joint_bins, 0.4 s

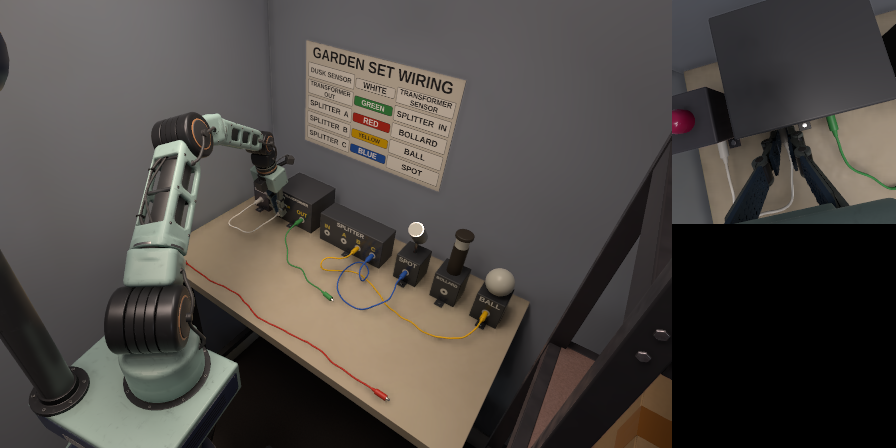R joints -30 59 -25 66 19 45 19, 707 165 58, 25 -6 -97, -20 -98 0, 13. Torso joints 345. Base. Camera -257 -420 857, 74 29 -60, 41 -91 6

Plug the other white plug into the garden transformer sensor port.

128 128 129 128 128 129 128 50 128 128 128 128
